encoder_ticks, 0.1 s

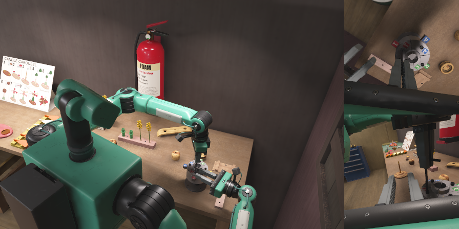R joints 1 43 1 115 -49 75 -71, 438 -230 189, -2 100 0, 100 2 1, 24. L joints 91 -6 -86 84 -90 94 -140, 495 -181 201, 0 0 -100, 76 65 0, 4. Torso joints 663. Base. Camera -334 -578 1085, 68 44 -58, 56 -83 3
2058,2538,2060,3352,1490,2902,1246,24,3086,1982,1074,2999,1027,3120,455,4,663,0,0,2048

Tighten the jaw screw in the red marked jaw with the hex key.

2062,2540,2063,3356,1491,2900,1254,24,3089,1981,1079,2998,1031,3125,332,0,657,0,0,2048
